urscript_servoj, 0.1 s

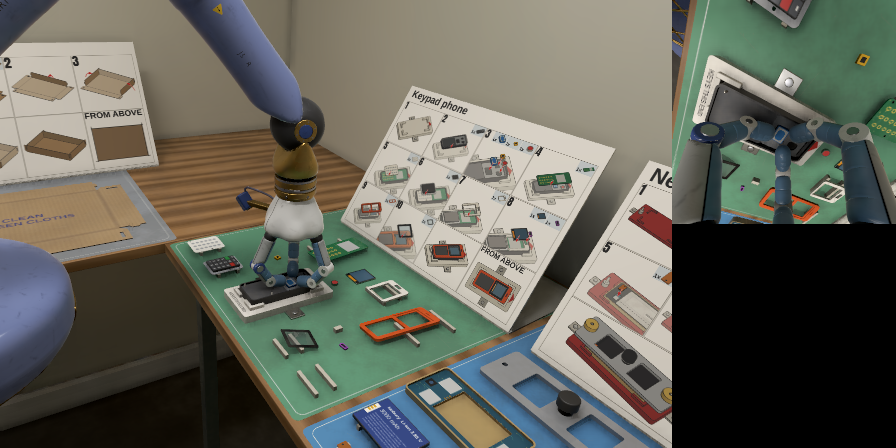R joints -8 42 -10 102 11 37 -10, 533 5 841, 1 0 -100, 100 4 1, 19, tips 0 -20 132, 14 7 132, -16 8 132. Torso joints 540. Camera 205 -632 1293, 48 76 -44, 86 -50 7
servoj([-0.1475, 0.7256, -0.1782, 1.7853, 0.1943, 0.6406, -0.1795])
rq_move(221)
set_thumb([0.000, -0.020, 0.132])
set_index([0.014, 0.007, 0.132])
set_middle([-0.016, 0.008, 0.132])
set_torso([0.540])

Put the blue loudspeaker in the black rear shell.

servoj([-0.1478, 0.7239, -0.1785, 1.7852, 0.1939, 0.6423, -0.1791])
rq_move(215)
set_thumb([0.000, -0.021, 0.132])
set_index([0.016, 0.009, 0.133])
set_middle([-0.018, 0.009, 0.133])
